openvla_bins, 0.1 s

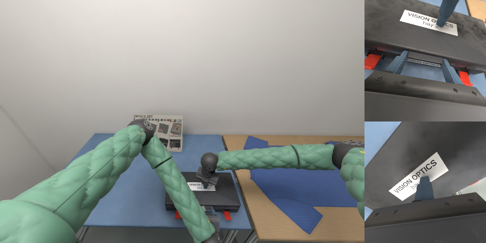R 134 367 772, 1 83 55, 90 24 -37, 0. L 107 452 699, 2 1 100, 100 1 -2, 80. Base. Camera 838, 0 -83 -55

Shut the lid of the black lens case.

128 129 129 128 128 128 0 128 128 128 128 128 128 162 128 128 128
